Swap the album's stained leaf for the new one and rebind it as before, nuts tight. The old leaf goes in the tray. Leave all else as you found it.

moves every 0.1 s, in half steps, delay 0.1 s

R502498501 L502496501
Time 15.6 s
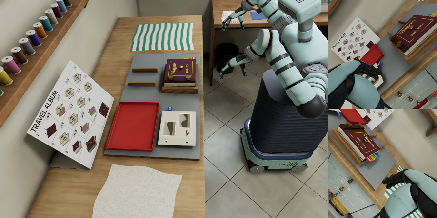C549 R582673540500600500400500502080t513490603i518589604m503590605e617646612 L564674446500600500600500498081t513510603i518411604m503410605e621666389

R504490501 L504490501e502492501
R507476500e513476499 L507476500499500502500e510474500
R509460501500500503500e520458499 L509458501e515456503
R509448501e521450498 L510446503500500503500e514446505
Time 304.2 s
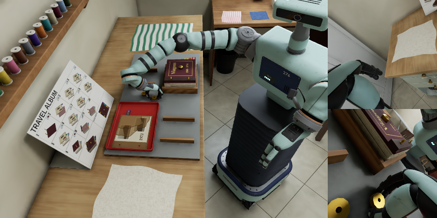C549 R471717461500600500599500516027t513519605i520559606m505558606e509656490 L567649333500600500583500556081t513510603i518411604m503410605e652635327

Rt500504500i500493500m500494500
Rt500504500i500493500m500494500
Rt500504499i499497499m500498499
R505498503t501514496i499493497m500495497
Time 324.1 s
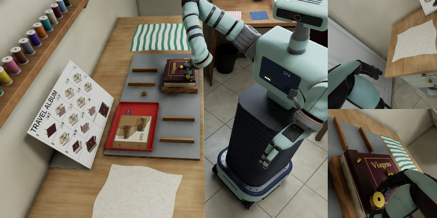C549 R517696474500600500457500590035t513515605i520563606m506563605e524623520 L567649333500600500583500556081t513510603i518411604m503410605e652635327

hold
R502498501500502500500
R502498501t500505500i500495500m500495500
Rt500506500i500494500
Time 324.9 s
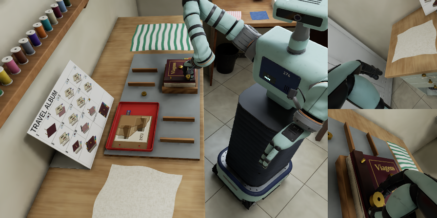C549 R517696474499600500452500587023t513521605i520557606m506557605e524623521 L567649333500600500583500556081t513510603i518411604m503410605e652635327

Rt500506499i499494499m500497499
Rt501514496i499490497m499494497
R502498501500508500500t501517495i499488497m499492496
R502498501500530500500t501516495
R502498501500556497500i498491497
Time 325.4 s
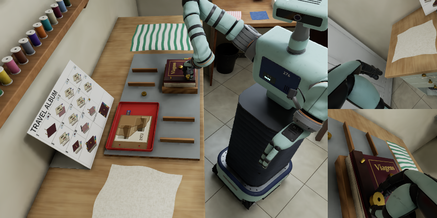C549 R517696474499600500457500590019t513523605i521555606m505555605e524624519 L567649333500600500583500556081t513510603i518411604m503410605e652635327

R502498501500582497500
R502498501500600500500t503518494i497489497m500493497
R502498504500606500500t503520493i497488497m500492497
R502498504500606500500t504522492i497486496m500490496
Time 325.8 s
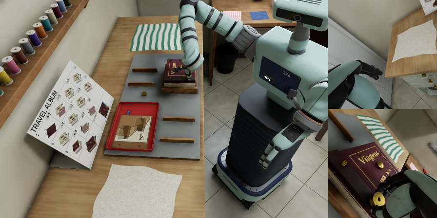C549 R517696474500600500511500599018t512524604i521556605m505554605e521627518 L567649333500600500583500556081t513510603i518411604m503410605e652635327

R502498504500606500500m500491496
R502498504500606500500
R504498505500606500500t504523491e512524545
R505498503500606500500
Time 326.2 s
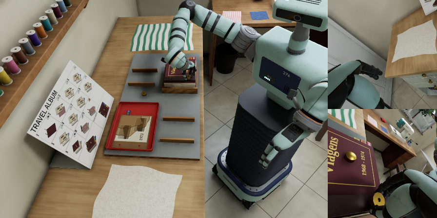C549 R517696474500600500586500550018t512523604i520555606m504553604e521636527 L567649333500600500583500556081t513510603i518411604m503410605e652635327

R503498502500606500500
R502498504497606500500
R503498502497606500500
R503498502499606502500
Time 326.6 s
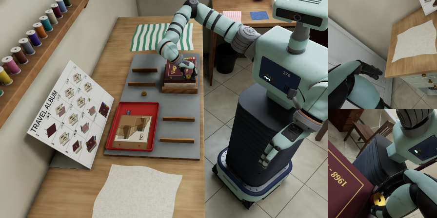C549 R517696474500600500598500481018t512524604i520555606m504554604e527639538 L567649333500600500583500556081t513510603i518411604m503410605e652635327

R503498502499608502500
R503498502499608502500
R503498502499606502500
R504498501499606502500e568510546
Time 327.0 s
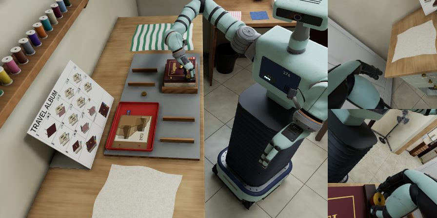C549 R516696474500600501543501410018t512524604i520555606m504554604e545640555 L567649333500600500583500556081t513510603i518411604m503410605e652635327

R504498501499606502500
R504496501497588500500
R506496499496546502500
hold
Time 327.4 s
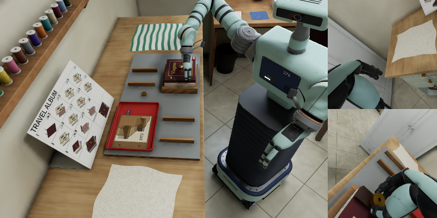C549 R517696475501600500478501403018t512524604i520555606m504554604e554641560 L567649333500600500583500556081t513510603i518411604m503410605e652635327

hold
hold
Rt503514496i499492497m501495498
R503496500502498501500t500502500i500499500m500499500
R503498500502494501500t500499500i500501500m500501500
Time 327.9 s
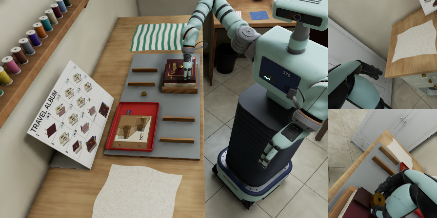C549 R517696475501600499472499404018t511524604i520555606m505554604e556640561 L567649333500600500583500556081t513510603i518411604m503410605e652635327

R506498499500490500500t500499500i499501500m500501500
R504496501500480500500t500499500i499502500m500502500
R502498501500464500500t500498500i500503500m500502500
R502498501500434500500t501493500i500507500m500507500
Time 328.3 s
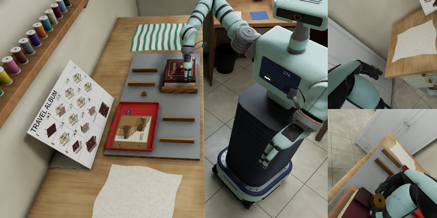C549 R517696474501600500485500401023t511521604i520557606m504557605e553641560 L567649333500600500583500556081t513510603i518411604m503410605e652635327

R502498501499406502500m501508500
R500498500499394502500t501496500m501505500
R501498498500392500500m501501500
R501496498500392500500
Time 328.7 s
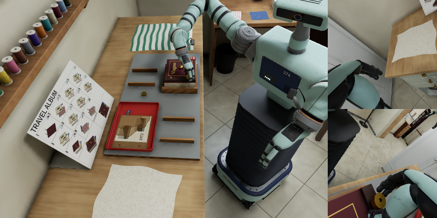C549 R517697475500600499544499410035t512515604i520563606m505564605e544640554 L567649333500600500583500556081t513510603i518411604m503410605e652635327

R501496498502392501500e428494429
R503498500502392501500
R502496501502392501500e444488423
R502498501502392501500
